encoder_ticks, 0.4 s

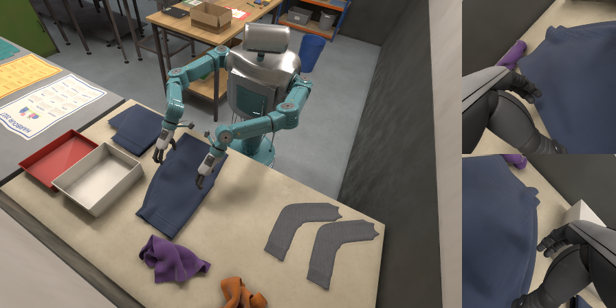R joints 101 19 -75 63 54 -72 45, 741 -134 869, 0 0 -100, 100 -1 0, 80, tips 15 -1 124, 21 94 125, 4 95 125. L joints 117 11 -108 57 78 -57 54, 742 85 868, 0 -1 -100, -100 1 0, 80, tips 15 1 125, 21 -94 126, 4 -94 125. Torso joints 152. Base. Camera 1142 386 1684, -55 -27 -79, -52 85 7
3194,2265,1194,2766,2658,1227,2559,80,15,-1,124,21,94,125,4,95,125,3375,2176,819,2702,2938,1399,2660,80,15,1,125,21,-94,126,4,-94,125,152,0,0,2048

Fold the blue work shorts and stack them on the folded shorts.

3181,2261,1191,2763,2648,1238,2565,80,15,-1,124,21,95,125,4,95,125,3363,2176,815,2706,2925,1408,2672,80,15,1,125,21,-94,125,4,-95,125,152,0,0,2048
